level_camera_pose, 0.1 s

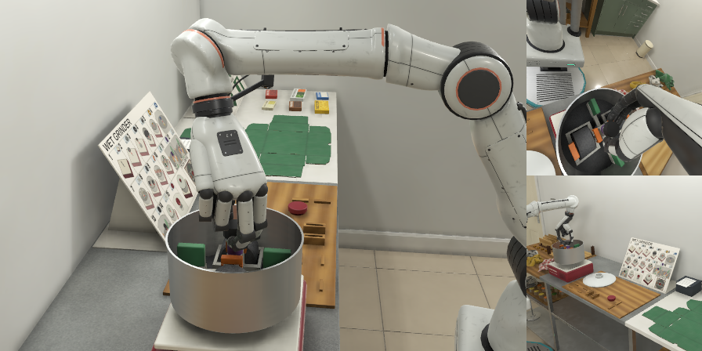R -44 501 909, -11 96 24, 42 26 -87, 35, tips 21 38 176, 33 94 178, 9 94 178, -14 58 94, -31 56 84. Base. Camera 1541, 0 41 91, 100 -1 0
R489625477489596524542526413035t500500500i500500500m500500500r500500500l500500500 B500500500

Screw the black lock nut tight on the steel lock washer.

R489625477489596524542526413018t500503500i500497499m500497499l501500500
